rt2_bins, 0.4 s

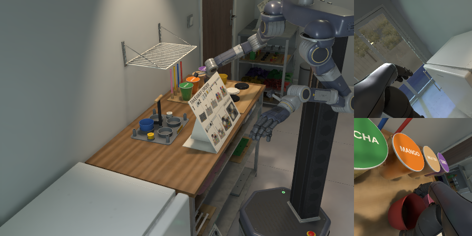R 310 -594 59, -21 -2 -98, 7 -100 0, 71, tips 15 5 125, 24 90 126, 6 92 125, -10 40 62, -21 39 56. L 360 388 287, 43 25 -87, -75 -43 -50, 96, tips 15 12 123, 21 -106 124, 4 -106 125, -13 -107 122, -28 -104 102. Base. Camera 828 1459 1009, -12 -87 -48, -99 16 -5

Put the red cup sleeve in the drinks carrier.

0 138 138 169 128 128 160 106 128 128 128 128 128 128 128 129 128 128 128 126 128 128 127 128 128 128 128 128 128 0 128 128 128 128 128 128 128 128 128 128 128 128 128 128 128 128 128 128
